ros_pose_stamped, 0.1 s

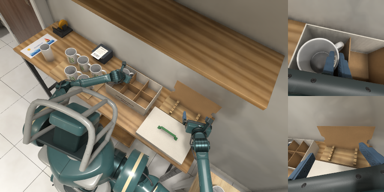R 456 -376 298, 85 22 -47, 25 -97 0, 110. L 639 120 91, 69 -9 -72, -13 -99 -1, 11. Base. Camera -58 -225 1149, 49 14 -86, 45 -89 11
right_pose: {position: {x: 0.4556, y: -0.3756, z: 0.2981}, orientation: {x: -0.852, y: -0.108, z: -0.509, w: 0.066}}
right_gripper: {position: 0.1100}
left_pose: {position: {x: 0.6387, y: 0.1198, z: 0.0914}, orientation: {x: 0.926, y: -0.063, z: 0.372, w: 0.021}}
left_gripper: {position: 0.0106}
base: {forward: 0.0000, left: 0.0000, turn_left: 0.000}

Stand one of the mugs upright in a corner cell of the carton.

right_pose: {position: {x: 0.4553, y: -0.3755, z: 0.2980}, orientation: {x: -0.851, y: -0.108, z: -0.509, w: 0.066}}
left_pose: {position: {x: 0.6380, y: 0.1206, z: 0.0874}, orientation: {x: 0.926, y: -0.064, z: 0.373, w: 0.019}}
left_gripper: {position: 0.0002}
